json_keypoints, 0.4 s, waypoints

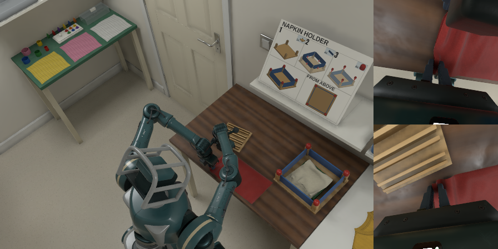R 529 105 774, 6 -9 -99, 3 -99 10, 14. L 411 107 774, 10 -8 -99, 3 -100 9, 13. Base. Camera -168 -658 2369, 33 53 -78, 73 -67 -14
{"right": {"points": [521.9, 115.8, 893.3, 528.4, 121.2, 772.4, 529.4, 87.8, 775.6]}, "left": {"points": [398.5, 116.5, 893.2, 411.3, 90.0, 775.6, 410.5, 123.3, 772.8]}, "base": [0.0, 0.0, 0.000]}

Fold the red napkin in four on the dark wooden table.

{"right": {"points": [522.8, 111.5, 892.1, 529.2, 114.0, 771.5, 530.0, 86.6, 774.1]}, "left": {"points": [398.4, 111.4, 891.0, 411.5, 87.6, 773.3, 410.8, 114.4, 770.9]}, "base": [0.4, 0.3, 0.000]}
